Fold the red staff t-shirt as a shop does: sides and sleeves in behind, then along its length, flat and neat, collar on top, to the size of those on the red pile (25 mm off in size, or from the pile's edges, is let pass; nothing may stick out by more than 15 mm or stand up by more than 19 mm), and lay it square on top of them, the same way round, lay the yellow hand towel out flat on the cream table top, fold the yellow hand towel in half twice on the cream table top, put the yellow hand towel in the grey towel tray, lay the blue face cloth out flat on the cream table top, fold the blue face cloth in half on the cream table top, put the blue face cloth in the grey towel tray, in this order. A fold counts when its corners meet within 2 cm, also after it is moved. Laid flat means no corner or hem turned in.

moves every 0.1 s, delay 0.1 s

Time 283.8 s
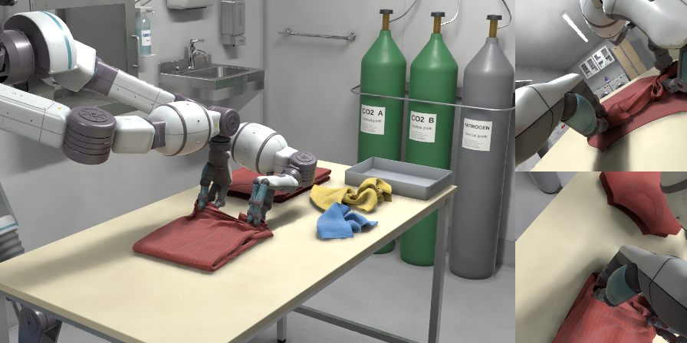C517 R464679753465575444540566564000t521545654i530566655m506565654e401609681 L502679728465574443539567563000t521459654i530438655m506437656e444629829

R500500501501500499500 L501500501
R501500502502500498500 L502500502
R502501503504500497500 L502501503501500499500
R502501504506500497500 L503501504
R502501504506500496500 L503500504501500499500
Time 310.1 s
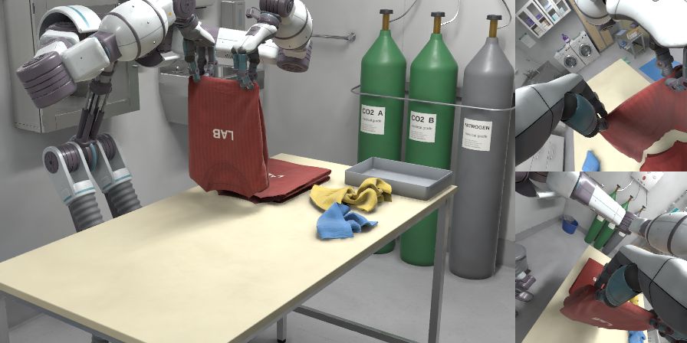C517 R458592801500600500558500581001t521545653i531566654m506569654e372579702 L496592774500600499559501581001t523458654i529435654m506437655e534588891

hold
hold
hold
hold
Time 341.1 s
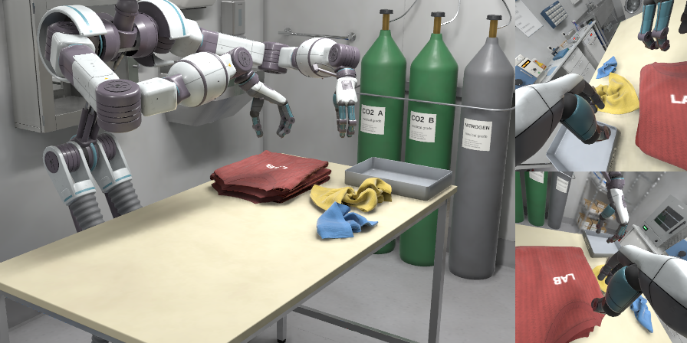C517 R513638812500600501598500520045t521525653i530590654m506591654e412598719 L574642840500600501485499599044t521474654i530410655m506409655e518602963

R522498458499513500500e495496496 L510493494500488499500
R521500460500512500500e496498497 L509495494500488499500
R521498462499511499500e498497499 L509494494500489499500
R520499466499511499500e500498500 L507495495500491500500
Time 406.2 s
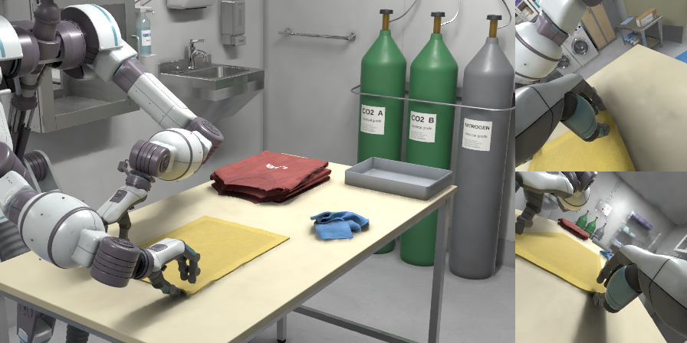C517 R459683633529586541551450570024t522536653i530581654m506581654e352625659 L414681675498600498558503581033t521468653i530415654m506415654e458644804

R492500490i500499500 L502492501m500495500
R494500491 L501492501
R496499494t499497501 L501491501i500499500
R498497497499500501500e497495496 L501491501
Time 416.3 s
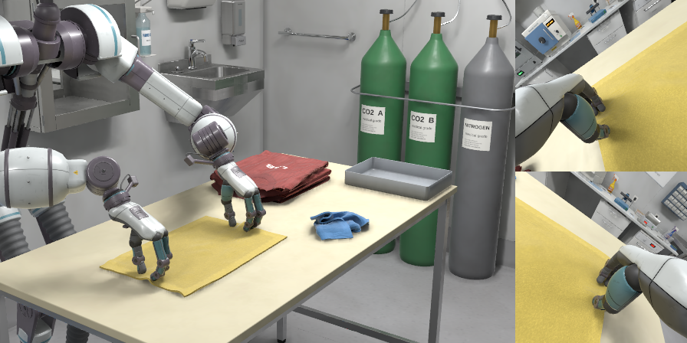C517 R439685656503600498582497443030t521531653i530581655m506583654e302621648 L492685734502600499417502555030t521470653i530419655m506419654e461647864

Rt500505500i500495500m500496500 L500505500i500505500m500505500
Rt501506500i500495500m500496500 Lt500495500i500505500m500505500
Rt501506500i500495500m500496500 Lt500495500i500506500m500505500
Rt500506500i500494500m500496500 L501505500t500495500i500506500m500505500
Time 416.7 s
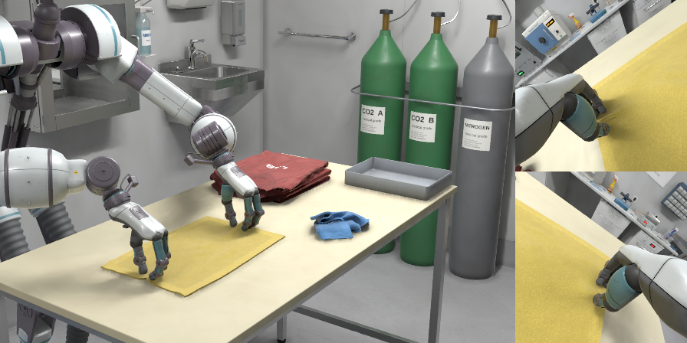C517 R439685656503600498582497443021t521536654i530575655m506578654e302621648 L492685734502600499417502555021t521466653i530424655m506425654e461647864

Rt500506500i500494500m500496501 Lt500494500i500506500m500505500
Rt500506499i500494499m500496500 Lt500494500i500506500m500505500
Rt500507500i500494500m500495500 Lt500494500i500506500m500505500
Rt500506500i500494500m500494500 Lt500494500i500507500m500505500
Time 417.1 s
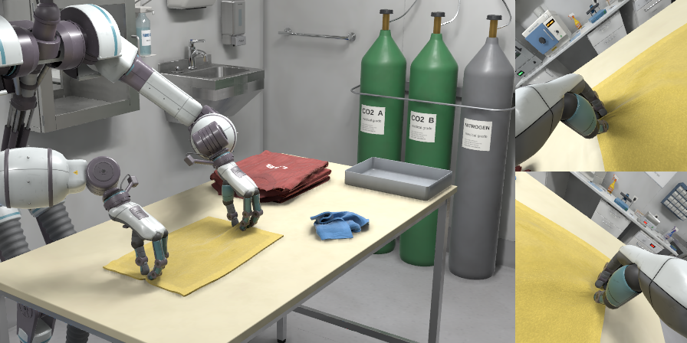C517 R439685656503600498582496443007t521542654i530568655m506573655e302621648 L492685734502600499417502555007t521459654i530432655m506432654e461647864

R500504499t501506500i500494500 Lt501494500i500507499m500505500
Rt501507500i500494499m500494500 Lt501493500i500506499m500505500
Rt501507499m500494499 Lt500497499i500504499m500505500
Rt500503499m500494499 L500505500t501490497i500508497m500502499
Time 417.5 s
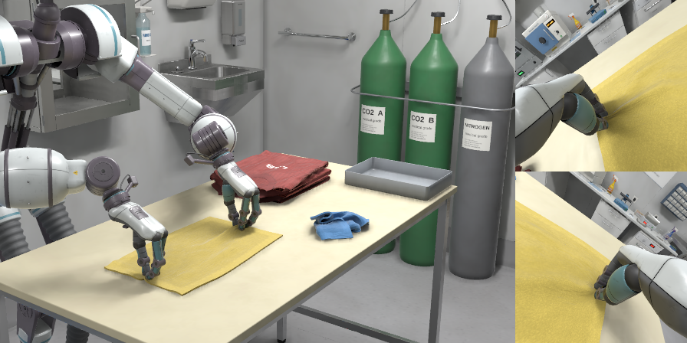C517 R439685656503600498582496443000t521547655i530563655m506567655e302621648 L492685734502600499417502555001t521458655i530435656m506436655e461647864

Rm500494499 Lt502482495i499512496m500505498
Rt501511497i499493498m500498499 L500504500t502477493i499515494m500506496
Rt502518495i499490496m500497497
R500505500t502522493i499487495m500496497 L501505500
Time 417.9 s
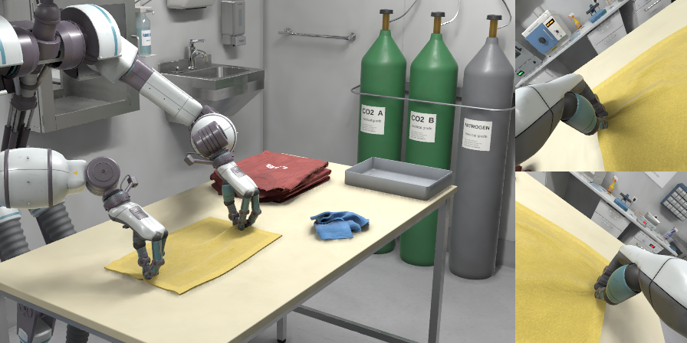C517 R439685656503600498582496443000t521548654i530561654m506565655e302621648 L492685734502600499417502555000t521456654i530436655m505437654e461647864

Lm501505498
hold
R501504499
hold
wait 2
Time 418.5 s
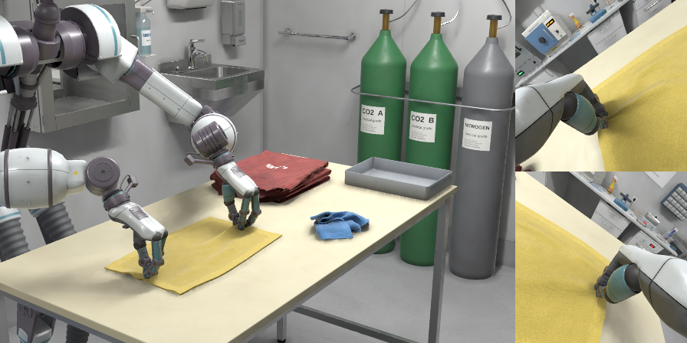C517 R439685656503600498582496443000t519550653i530561654m506562653e302621648 L492685734502600499417502555000t521456654i530436655m506438654e461647864

hold
hold
hold
R500505499
hold
R501504499
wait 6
L500506500
hold
L500505500
hold
hold
R500505499
hold
hold
R501503499 L501503500
R501500499 L501501500
R500496499501501501500 L501497500501500501500
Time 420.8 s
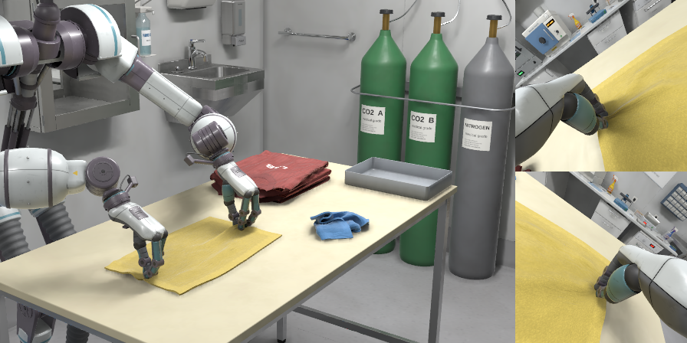C517 R439685656503600498582496443000t519550653i530561654m506562653e302621648 L492685734502600499417502555000t521456654i530436655m506438654e461647864

R500492500 L500492500
R500489500m500498499 L500488500
R500487500 L500487500
R500485500 L500485500
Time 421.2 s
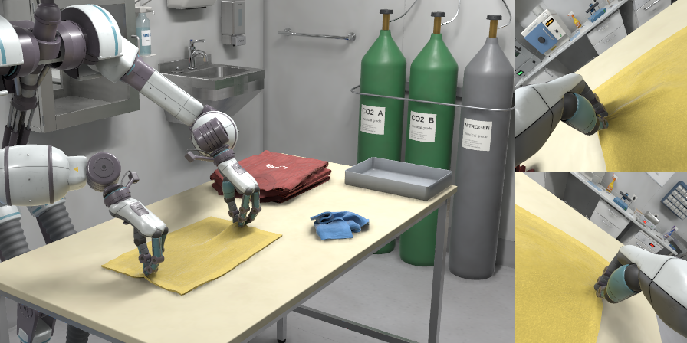C517 R439682656502600498582497443000t519551653i530561654m506562653e302620647 L492682734501600500417501555000t521456654i530436655m506438654e462646864

R500484500 L500483500
R500481499 L501481500
R500479499t503501500i500501500m500503501 L501479500
R500479500i500503500e501489496 L500479501e507491498
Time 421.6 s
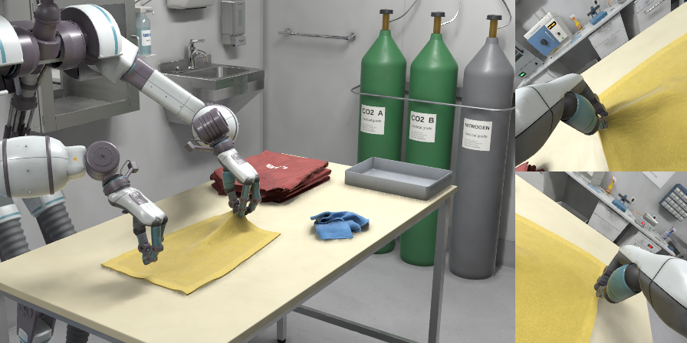C517 R439674656502600498582497443000t519551653i530561654m506562653e302618646 L492674734501600500417501555000t521456654i530436655m506438654e464644863

R500481500m500502501 L500481500e507491498
R500485500t502504499i500502500 L500486500
R500491500t502503499 L500491500
R500495500i501503500 L500495500
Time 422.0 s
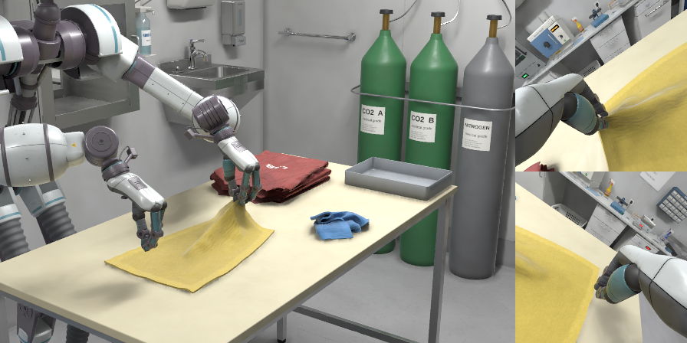C517 R439666656502600498582497443000t519549654i530562654m506565654e303614645 L492666734501600500417501555000t521456654i530436655m506438654e466641862

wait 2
Ri500503500
Ri500503500
Ri500503500
Ri500503500
Ri500503500
Rt502502499i501507502
R500501500t501495500i501509502m500508501
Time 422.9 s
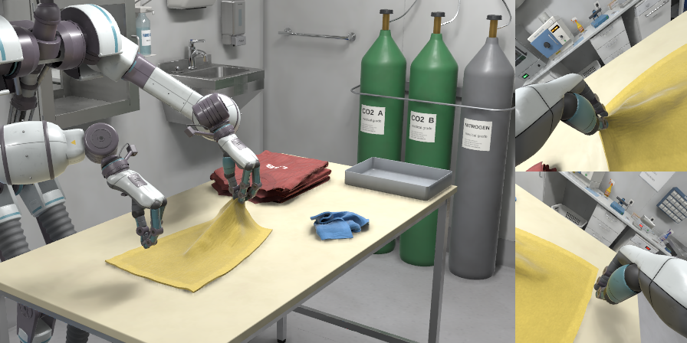C517 R439665656502600498582497443000t519549654i530561654m506565654e303613645 L492665734501600500417501555000t521456654i530436655m506438654e467641861

R500502501t502482500i501524502m500521501
R501503502t501472500i501532500m500527501
R501503502t500475500i500526499m500517499
R501504503t500486499i499515498m500512499
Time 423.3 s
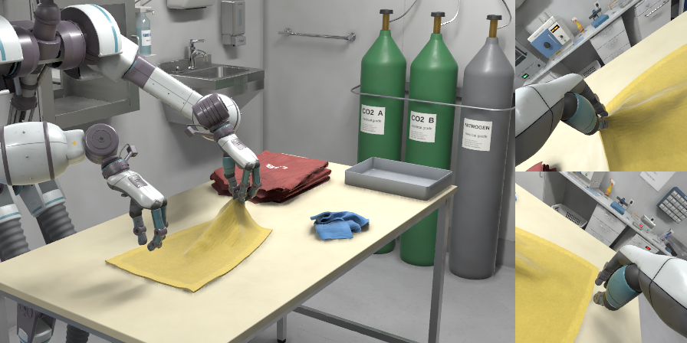C517 R439666656502600498582497443030t521533654i531582657m506584655e303614645 L492665734501600500417501555000t521456654i530436655m506438654e467641861

R501505503i499505499
R501506504t501499500
R502507503500500501500t501500500i500500499
R502508504
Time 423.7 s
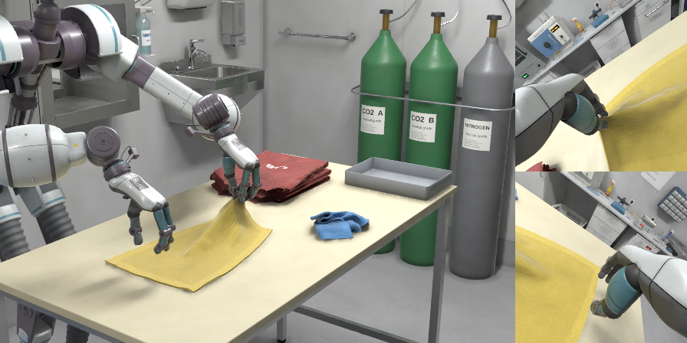C517 R439667658502600498582497443057t521519653i530597655m506596654e304615645 L492665734501600500417501555000t521456654i530436655m506438654e467641861

R501508504
R501508503501499500500
R501507503
R501507502500500500500
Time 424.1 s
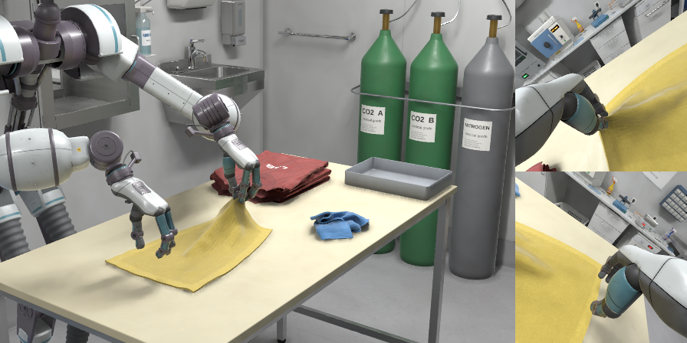C517 R440671659501600499582498443057t521519653i530597654m506596654e305617646 L492665734501600500417501555000t521456654i530436655m506438654e467641861

R501508502
R500510501
R500511501
R500512501
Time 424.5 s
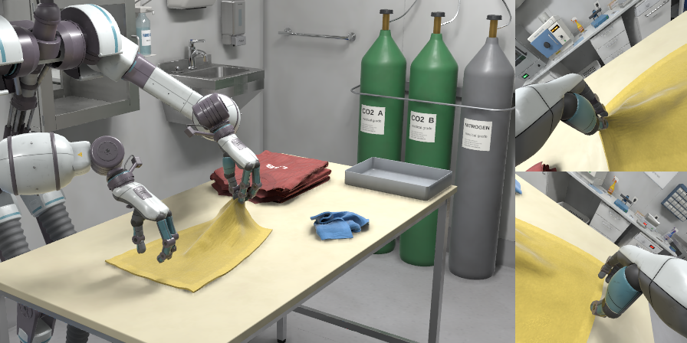C517 R440674660501600499582498443057t521519653i530597654m506596654e305619647 L492665734501600500417501555000t521456654i530436655m506438654e467641861

R500513501
R500514500e500502501
R500512500
R500509500
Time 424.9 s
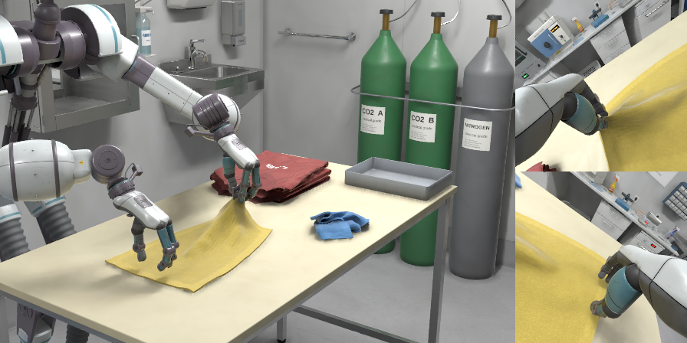C517 R440680660501600499582499443057t521519653i530597654m506596654e305620647 L492665734501600500417501555000t521456654i530436655m506438654e467641861

R500506500
R500503500
hold
hold
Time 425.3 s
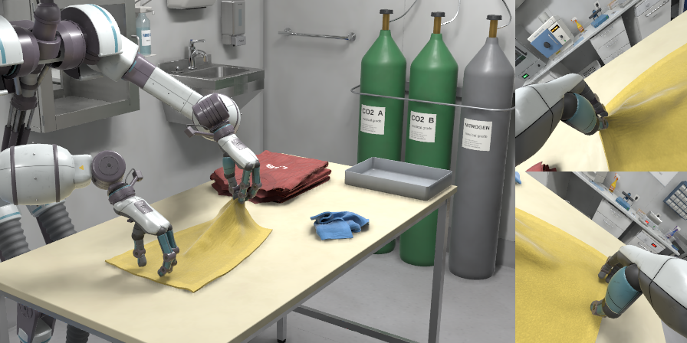C517 R440683660501600499582498443057t521519653i530597654m506596654e305621648 L492665734501600500417501555000t521456654i530436655m506438654e467641861

hold
R500501500
R500503500
R500504501
R500504501
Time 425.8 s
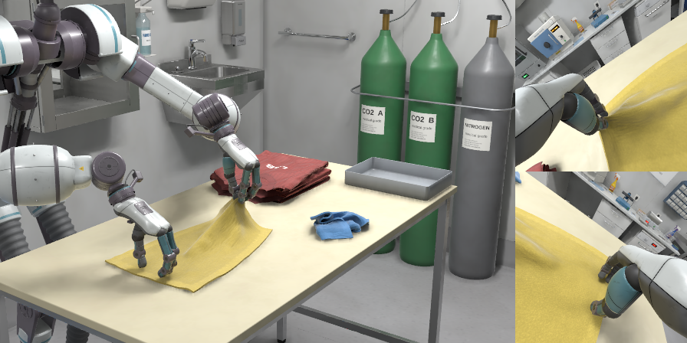C517 R440684660501600499582498443057t521519653i530597654m506596654e305622648 L492665734501600500417501555000t521456654i530436655m506438654e467641861

R500504500
R500504500
R500504500
R500504500
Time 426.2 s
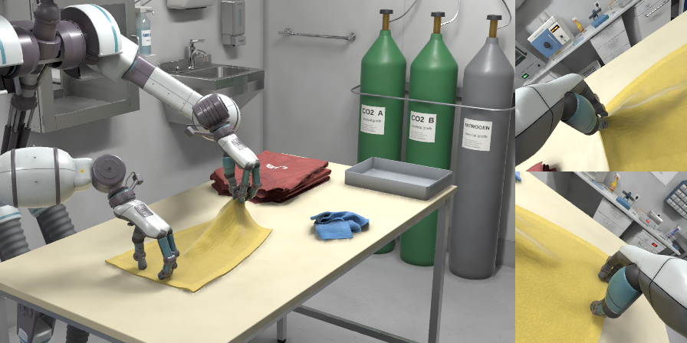C517 R440685660501600499582498443057t521519653i530597654m506596654e305622648 L492665734501600500417501555000t521456654i530436655m506438654e467641861

R500504500t500501500
Ri500500501
Rm500501501
R500504500t500501501
Ri499500500
hold
Rm501501500
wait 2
Rt500504499i500496499m500497500
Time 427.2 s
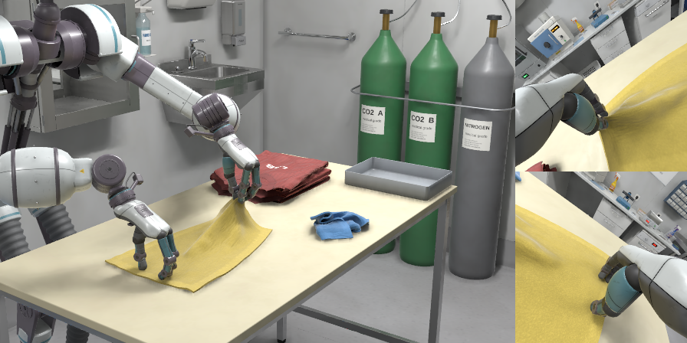C517 R440685661501600499582498443056t521520654i529596655m506596654e305623648 L492665735501600500417501555000t521456654i530436655m506438654e467641861

Rt500508499i501492499m500493500
Rt500511500i501490500m499490500
Rt500511500i500489500m500489500
Rt500510500i500490500m500490500
Rt501504500i500496500m500496500
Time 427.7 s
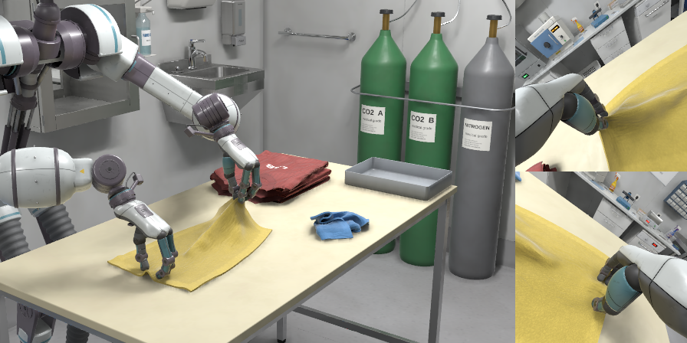C517 R441685661501600499582498443034t521529653i530584654m506584654e305623648 L492665735501600500417501555000t521456654i530436655m506438654e467641861

Rt501504500i500496500m500496500
Rt501505499i500498500
Rt501503499m500500501
Rt501509498i500495499m500498500
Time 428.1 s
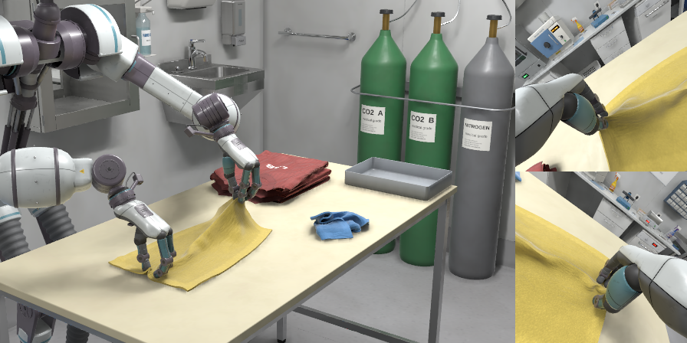C517 R441685661501600499582498443025t521534653i530580654m506579654e305623648 L492665735501600500417501555000t521456654i530436655m506438654e467641861

Rt501514497i500491498m500496499
Rt501515496i500490497
Rt501510498m500496499
Rt500503500i500497500m500498500
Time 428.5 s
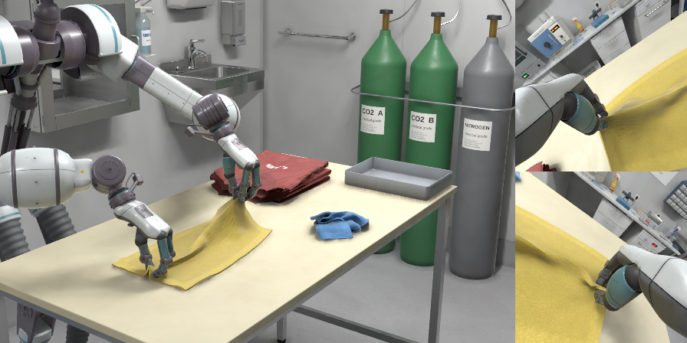C517 R441686660502600499582498443010t522544651i530573653m506577653e305623648 L492665735501600500417501555000t521456654i530436655m506438654e467641861

R500504500t500500501i500499500m500499500
Rt500499501i500500501
Rt500498501m500499501
Rt499497501i500501501
R499505500
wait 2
R499504500t499498501
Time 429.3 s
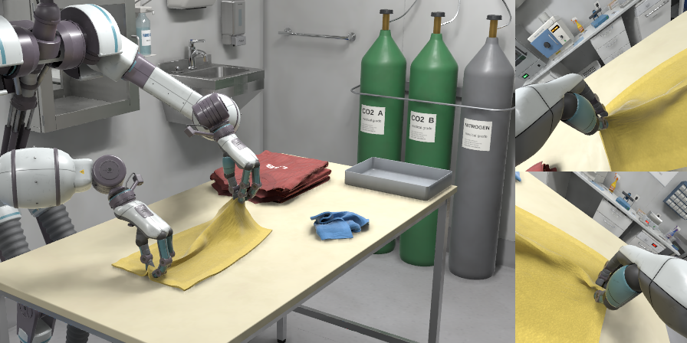C517 R441685660502600499582498443011t522543652i530573654m506575654e305623648 L492665735501600500417501555000t521456654i530436655m506438654e467641861

Rt499497501
Ri500501501
hold
hold
Rm500499500
Rt500499500
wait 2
Rt500503499i500498499m500498500
Rt501509498i500494498m500496499
Rt501515496i499491497m500495499
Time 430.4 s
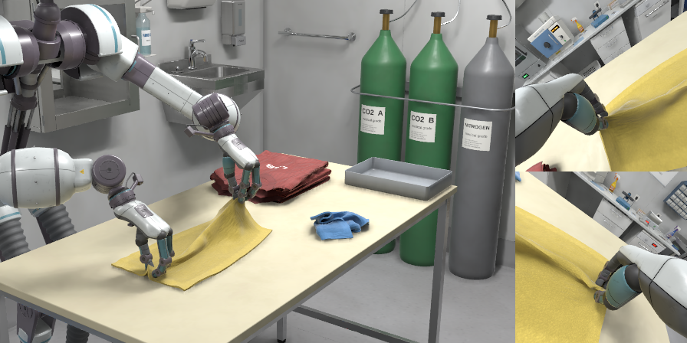C517 R441685660502600499582498443009t522543652i530571654m506573654e305623648 L492665735501600500417501555000t521456654i530436655m506438654e467641861

R499503500
Rm500496498
Rt501512496i500492497m500495498
R500504500i500491497
hold
R500503500
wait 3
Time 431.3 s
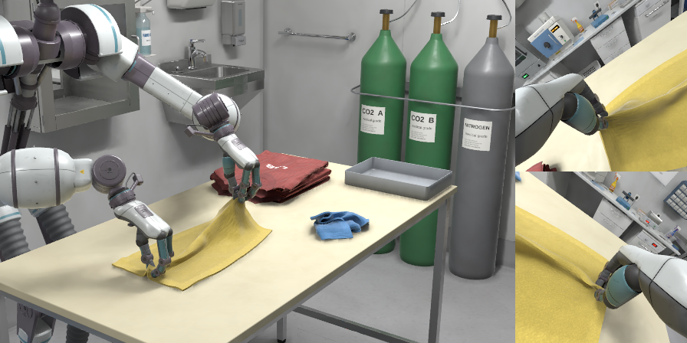C517 R441685660502600499582498443005t522546652i529571654m505572653e305623648 L492665735501600500417501555000t521456654i530436655m506438654e467641861

hold
R499501500
R499499500
R500494500
R500489500 L500499500
R499485500
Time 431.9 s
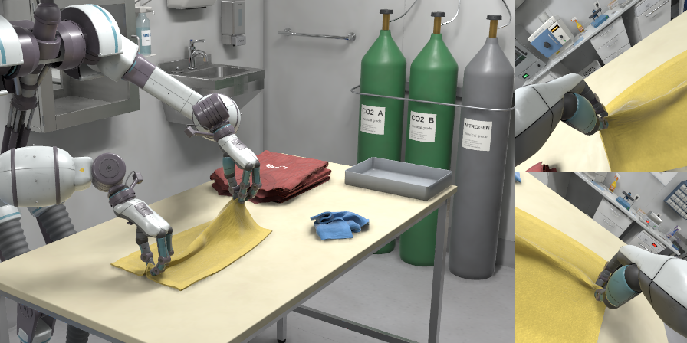C517 R441684660501600499582498443005t522546652i530571654m506571653e305622648 L492665734501600500417501555000t521456654i530436655m506438654e467641861

R499483499
R499482499 L500500500499500500500
R499482499 L500499500
R500482499
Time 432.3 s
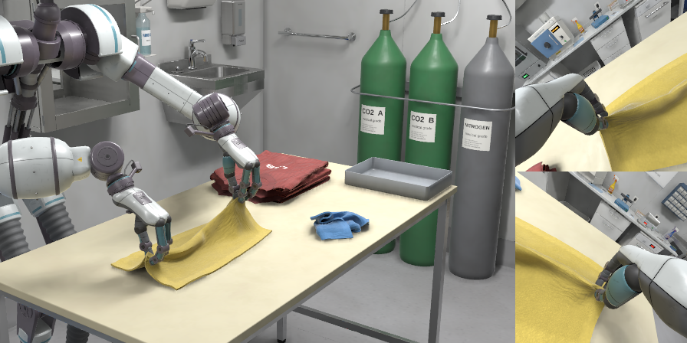C517 R440676660501600499582498443005t522546652i530571654m506571653e305620647 L492665734501600499417501555000t521456654i530436655m506438654e467641861

R500482499 L500498500
R499484499e501491496 L500497500
R499484499 L500495500
R500483499 L500493500
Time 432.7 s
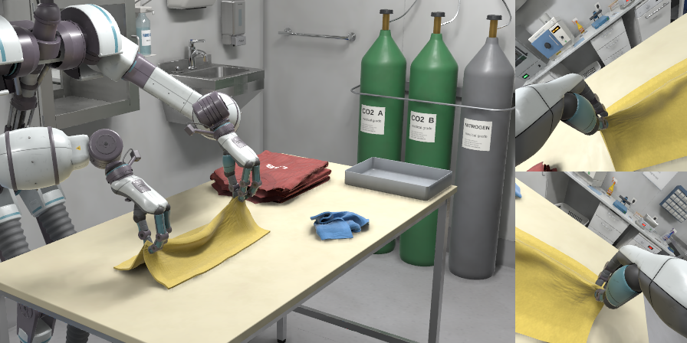C517 R440668660501600499582498443005t522546652i530571654m506571653e305616645 L492663734501600499417501555000t521456654i530436655m506438654e467640861

R500481499 L500490500
R499481499 L500488500
R499480499 L501486500
R499480498 L501484500
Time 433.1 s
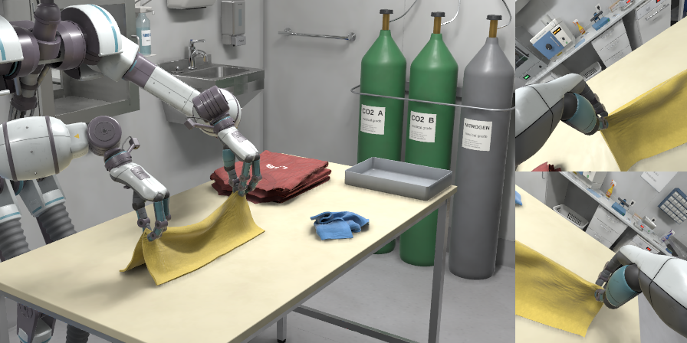C517 R440661659501600499582498443005t522546652i530571654m506571653e305614645 L492659734501600499417501555000t521456654i530436655m506438654e468639861

R499481498 L500483500
R499482499 L500483500
R499482499e501490497 L501484501e506491498
R499483499e501490497 L501484501
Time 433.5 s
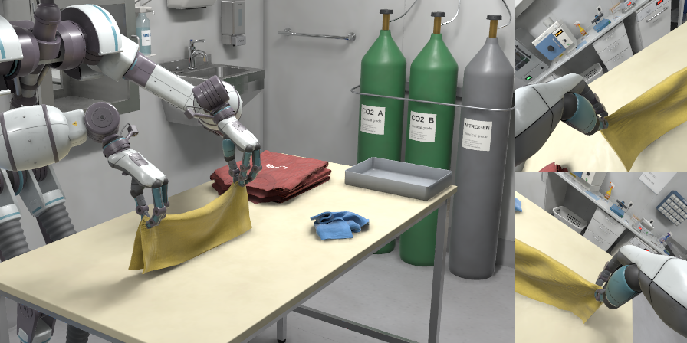C517 R439652659501600499582498443005t522546652i530571654m506571653e305611644 L493652734501600499417501555000t521456654i530436655m506438654e470637859

R499485499 L501485500
R499488499 L500487500
R500490499 L500489500
R500493499 L500492500
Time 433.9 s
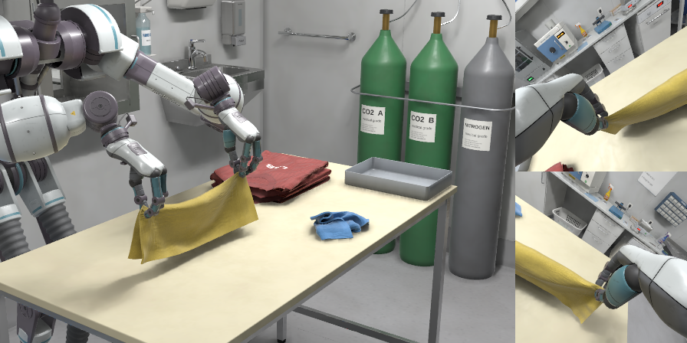C517 R439646658501600499582498443005t522546652i530571654m506571653e305608643 L493645735501600499417501555000t521456654i530436655m506438654e472634858

R500496500 L500496500
R500497500 L500498500
hold
hold
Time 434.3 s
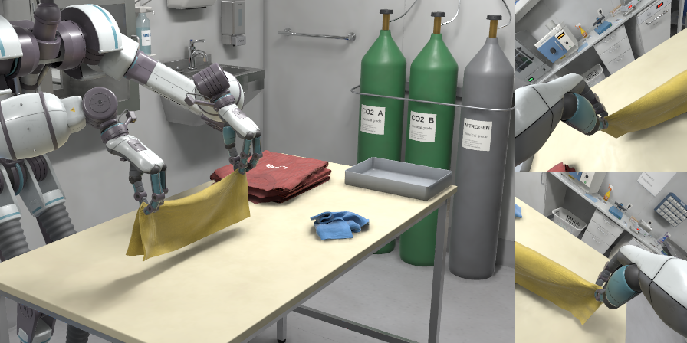C517 R439644658501600499582498443005t522546652i530571654m506571653e306607642 L493644735501600499417501555000t521456654i530436655m506438654e472633857

hold
hold
hold
hold
